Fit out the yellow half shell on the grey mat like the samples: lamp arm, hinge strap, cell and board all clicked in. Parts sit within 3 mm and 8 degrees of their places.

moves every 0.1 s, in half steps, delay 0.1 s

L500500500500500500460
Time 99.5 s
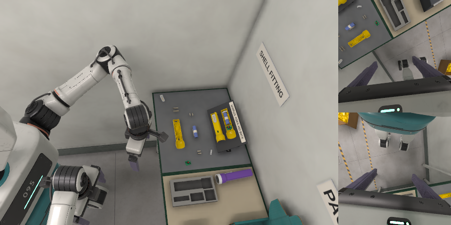C558 R449708288500600500523500597128e442652214 L486708333500600500477500403128e455653400

L505500485500500500460
L512500460500500500460
L521500427
L527500399500500500460
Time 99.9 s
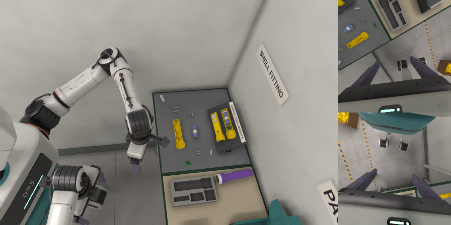C558 R449708288500600500523500597128e442652214 L487708327500600500478500403103e458652397

L532500386500500500460e544480397
L532500384498500498460e537482391
L529500398498500498460e526490403
L522500421498500500460e516494422
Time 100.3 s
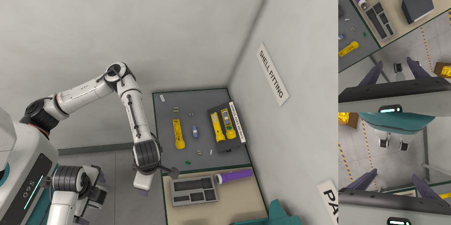C558 R449708288500600500523500597128e442652214 L494708303500600501477500403085e468648375

L514500452498500500460e510502453
L506500481498500498480e504502482
hold
hold
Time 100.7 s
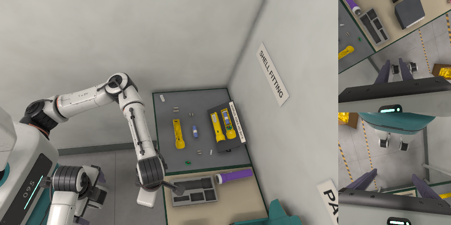C558 R449708288500600500523500597128e442652214 L497708294500600500478500403032e470648364

hold
hold
B501500501
B508500509
B519500523
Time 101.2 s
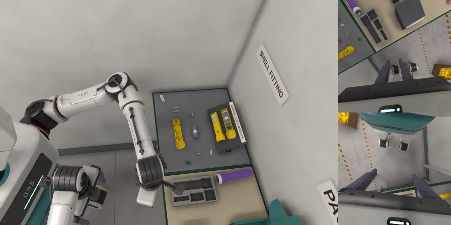C558 R449708288500600500522500597128e442652214 L497708295500600500478500402032e470647364

B532501538
B544502551
L502502502 B553503561
R502500502 L502502502 B558504567
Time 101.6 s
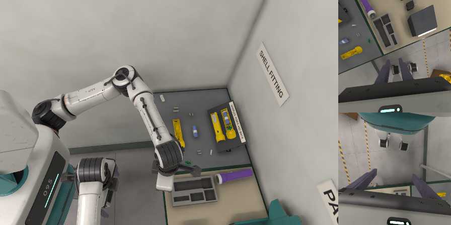C558 R465708295500600500510500599128e463652219 L512708308500600500490500400032e475647372

B560504570
R500500502 L500500502 B559504570
B556503566
B549503559
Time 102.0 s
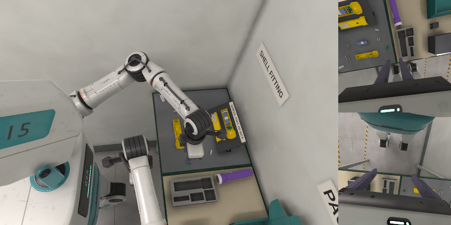C558 R489708311500600500489500599128e503652237 L532708334500600500512500401032e483648388

B540502548
L498498500 B529501535
L498498498 B517501520
B506500509
